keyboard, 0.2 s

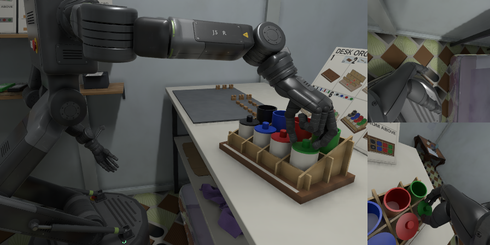R 261 222 495, 3 100 -2, 81 -3 -59, 31, tips 16 21 125, 24 68 126, 7 67 125, -10 41 64, -22 40 58. L -376 681 1220, 81 48 -32, 22 -77 -60, 96, tips 15 12 123, 21 -106 124, 4 -106 125, -13 -107 122, -28 -104 102. Base. Camera 1091, 0 34 94, 100 1 0

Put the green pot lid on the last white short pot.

R> r23 x5 thumb -1 1 0 ring 0 0 1
